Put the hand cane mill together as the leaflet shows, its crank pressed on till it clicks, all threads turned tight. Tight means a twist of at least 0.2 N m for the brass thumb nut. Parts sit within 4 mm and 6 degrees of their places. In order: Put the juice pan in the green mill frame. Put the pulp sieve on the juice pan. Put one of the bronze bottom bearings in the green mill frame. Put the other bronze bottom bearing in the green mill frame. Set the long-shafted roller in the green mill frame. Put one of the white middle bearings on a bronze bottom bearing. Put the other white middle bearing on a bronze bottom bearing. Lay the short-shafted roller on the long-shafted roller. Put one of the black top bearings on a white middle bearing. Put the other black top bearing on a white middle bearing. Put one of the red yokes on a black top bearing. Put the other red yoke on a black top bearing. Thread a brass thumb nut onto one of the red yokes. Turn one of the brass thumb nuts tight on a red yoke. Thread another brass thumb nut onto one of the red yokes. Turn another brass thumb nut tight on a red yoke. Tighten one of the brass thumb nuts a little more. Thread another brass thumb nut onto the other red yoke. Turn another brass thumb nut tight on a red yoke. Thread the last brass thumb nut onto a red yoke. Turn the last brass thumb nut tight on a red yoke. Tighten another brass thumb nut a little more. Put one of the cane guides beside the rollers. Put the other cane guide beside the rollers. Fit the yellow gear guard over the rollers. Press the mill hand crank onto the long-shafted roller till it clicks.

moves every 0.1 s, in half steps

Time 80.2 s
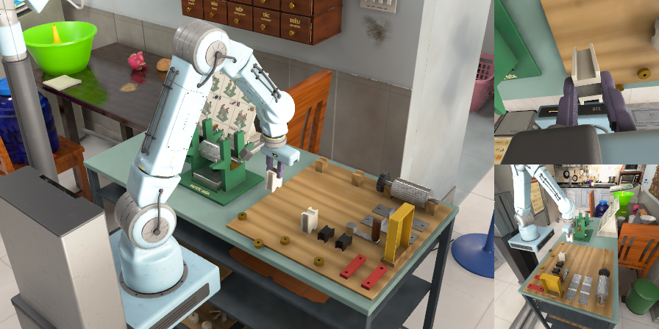C531 R510707577493600505576509435024e474601531

R451418555507500509500
R452418555507500509500
R450420557507500509500
R450422559507502509500
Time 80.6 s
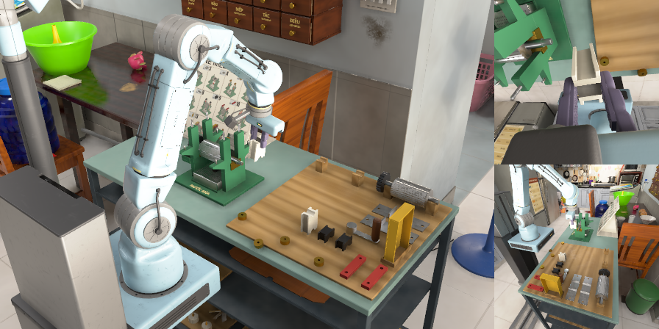C531 R500689589487599510575517436024e465597528

R445426562509502508500
R443438566509500508500
R441456565507500507500
R457488552505500507500
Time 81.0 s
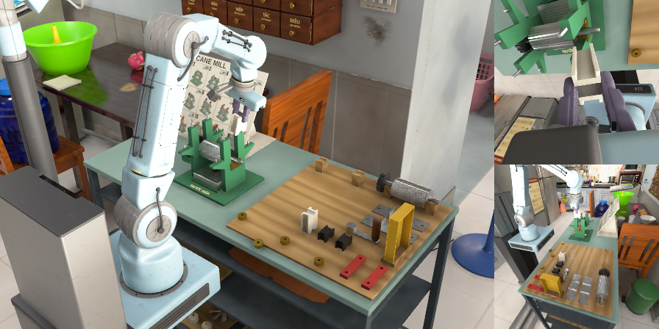C531 R487677603482597516573524436024e460596529

R475516530
R490518513
hold
R498500500
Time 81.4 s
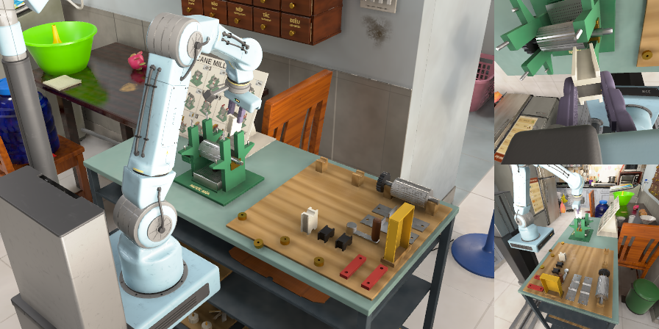C531 R485680606481597516573525436024e461597531

hold
R500502500
R500508500
R502516500
R502518500
